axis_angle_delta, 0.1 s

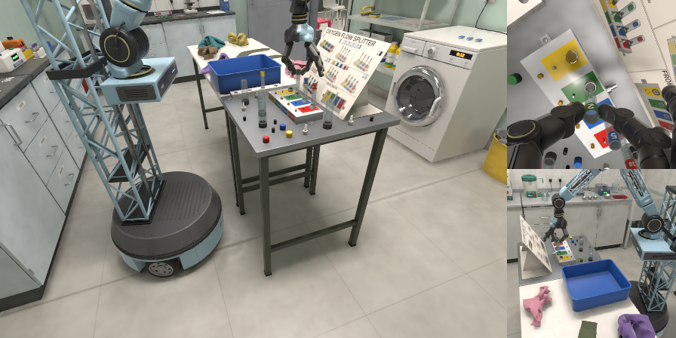R 726 40 950, 3 0 -100, 96 -28 3, 13, tips 0 -20 175, 30 96 176, 0 17 177, -30 95 176. Base. Camera 518 -1096 1290, -1 80 -60, 100 -3 -5

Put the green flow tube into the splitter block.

position: 0.0 0.0 -0.5; rotation: -0.17 -0.97 -0.15 0.4; gripper: 0.0; thumb: 0.0 0.9 -0.4; index: 0.0 0.0 0.0; middle: 0.0 -1.5 -0.6; ring: 0.0 0.0 0.0
